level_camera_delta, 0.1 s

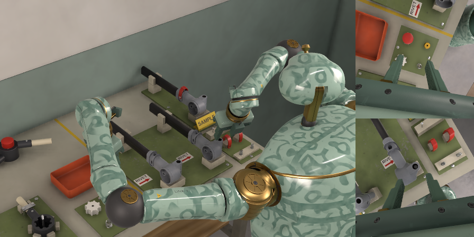R 204 1113 1466, -16 92 37, 92 0 39, 45. L -138 1072 1253, 17 97 19, 75 0 -67, 45. Base. Camera 1249, 3 59 81, 100 -5 0

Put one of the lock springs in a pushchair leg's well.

R498500500500500500500 L498501499500500500500 B485498485
